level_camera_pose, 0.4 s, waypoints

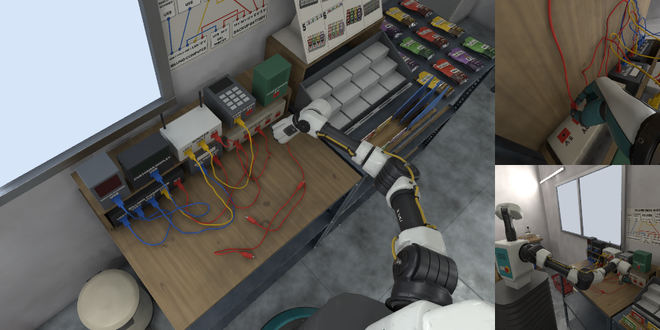R 165 1098 796, -23 70 68, -65 41 -64, 0, tips 16 38 124, 16 60 125, 7 45 62, -10 42 56, -22 41 51. Base. Camera 1967, 4 86 51, 100 -5 0
R541775449477570568435541436000t500500500i500500500m500500500r500500500l500500500 B500500500

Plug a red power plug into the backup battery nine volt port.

R539775451476565572430540440000t503523490i504478490m500499501
